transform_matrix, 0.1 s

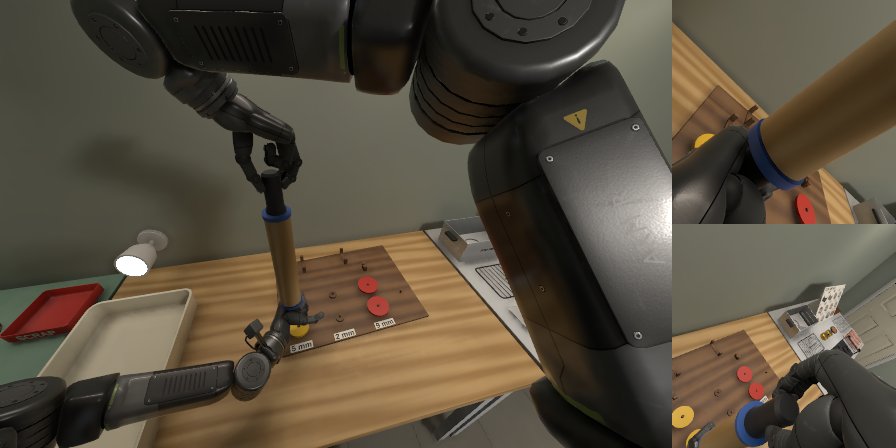R 447 -6 477, -3 1 -100, 38 -92 -3, 23, tips 15 28 124, 24 67 126, 6 65 125, -10 42 56, -22 42 51. L 449 -65 123, 26 -96 -8, -95 -27 14, 5, tips -12 -15 119, 20 -36 71, 6 -35 70, -9 -31 66, -20 -30 63. Base. Head -15 36. Camera 80 -22 648, 78 -21 -59, -26 -97 0
right matrix: 0.923 0.383 -0.031 0.447 0.383 -0.924 0.014 -0.006 -0.023 -0.025 -0.999 0.477; gripper: 0.023; thumb: 0.015 0.028 0.124; index: 0.024 0.067 0.126; middle: 0.006 0.065 0.125; ring: -0.010 0.042 0.056; little: -0.022 0.042 0.051
left matrix: 0.161 -0.952 0.260 0.449 -0.040 -0.270 -0.962 -0.065 0.986 0.145 -0.081 0.123; gripper: 0.005; thumb: -0.012 -0.015 0.119; index: 0.020 -0.036 0.071; middle: 0.006 -0.035 0.070; ring: -0.009 -0.031 0.066; little: -0.020 -0.030 0.063
base: 0.000 0.000 0.000
head: -0.260 0.628

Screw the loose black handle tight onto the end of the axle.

right matrix: 0.915 0.403 -0.031 0.447 0.404 -0.915 0.017 -0.005 -0.022 -0.028 -0.999 0.478; gripper: 0.009; thumb: 0.017 0.042 0.120; index: 0.022 0.058 0.123; middle: 0.006 0.059 0.122
left matrix: 0.159 -0.952 0.262 0.450 -0.051 -0.273 -0.961 -0.064 0.986 0.140 -0.092 0.123; gripper: 0.007; index: 0.020 -0.037 0.068; middle: 0.006 -0.037 0.067; ring: -0.009 -0.033 0.062; little: -0.019 -0.033 0.060
